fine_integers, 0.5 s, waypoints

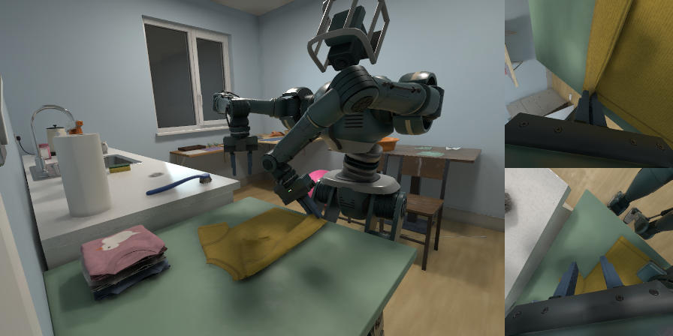R 392 -196 984, 0 -1 -100, -77 64 0, 41. L 315 44 868, -24 58 -78, 1 -80 -60, 3. Base. Camera 918 419 1182, -66 -71 -23, -72 69 -5
39201,-19632,98364,13404,-28378,73,4105,31486,4381,86820,-24863,-1099,3040,285,0,0,0

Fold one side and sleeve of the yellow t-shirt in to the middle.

39228,-19669,98324,13401,-28377,68,4105,31486,4381,86620,-24604,-1132,3007,518,-29,26,1
